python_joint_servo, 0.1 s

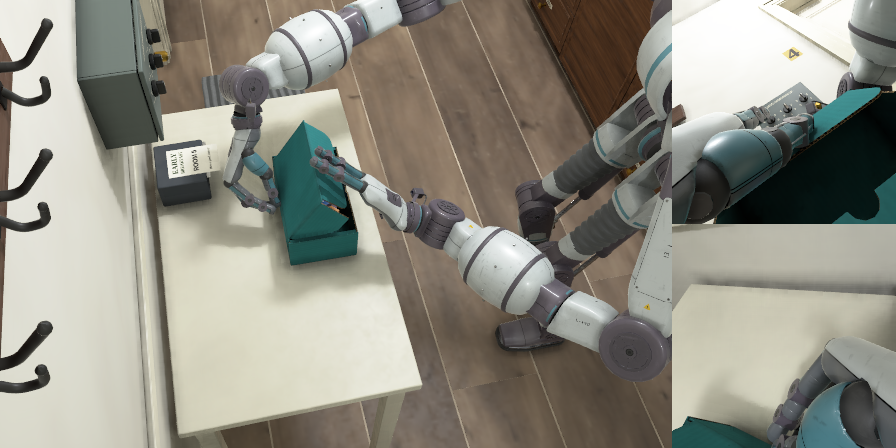R joints 75 13 -58 57 82 -70 31, 785 113 82, -61 50 -61, 79 35 -50, 0, tips 21 53 152, 31 66 155, 6 65 154. L joints 28 41 -48 109 -89 -51 108, 676 158 134, 96 2 -29, -28 14 -95, 58, tips 88 -109 106, 47 -181 115, 8 -194 121. Torso joints 509. Base. Camera 713 953 1331, -4 -53 -85, -100 6 1
right.servo_j([1.308, 0.219, -1.005, 1.000, 1.438, -1.216, 0.544])
right.gripper.move(0.000)
right.move_thumb(0.021, 0.053, 0.152)
right.move_index(0.031, 0.066, 0.155)
right.move_middle(0.006, 0.065, 0.154)
left.servo_j([0.485, 0.716, -0.837, 1.910, -1.546, -0.891, 1.887])
left.gripper.move(0.058)
left.move_thumb(0.088, -0.109, 0.106)
left.move_index(0.047, -0.181, 0.115)
left.move_middle(0.008, -0.194, 0.121)
torso.move(0.509)
base.move(0.000, 0.000, 0.000)

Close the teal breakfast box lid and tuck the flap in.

right.move_thumb(0.021, 0.052, 0.152)
right.move_index(0.030, 0.064, 0.155)
left.servo_j([0.481, 0.762, -0.810, 2.014, -1.229, -0.812, 1.642])
left.gripper.move(0.061)
left.move_thumb(0.089, -0.106, 0.108)
left.move_index(0.047, -0.180, 0.115)
